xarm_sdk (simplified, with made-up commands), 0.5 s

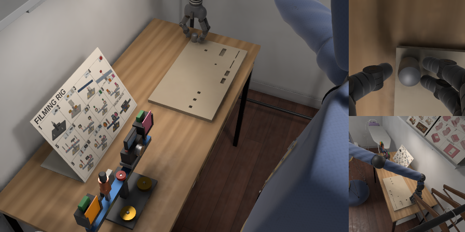R 944 -685 49, 0 0 -100, -96 -27 0, 42, tips 0 -33 177, 15 32 178, -15 32 178. Base. Camera 21 590 1156, 43 -52 -73, -77 -64 0
arm.set_servo_cartesian([944.0, -684.7, 49.2, 179.9, 0.2, -74.5])
arm.set_gripper_position(237)
arm.move_thumb(0.0, -32.9, 176.9)
arm.move_index(15.2, 32.0, 178.2)
arm.move_middle(-15.2, 32.0, 177.8)
base.move(0.0, 0.0, 0.0)

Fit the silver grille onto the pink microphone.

arm.set_servo_cartesian([943.5, -684.3, 46.6, 180.0, 0.1, -74.5])
arm.set_gripper_position(173)
arm.move_thumb(0.0, -23.9, 176.9)
arm.move_index(15.2, 23.5, 178.2)
arm.move_middle(-15.2, 24.0, 177.8)
base.move(-0.1, 0.1, 0.0)
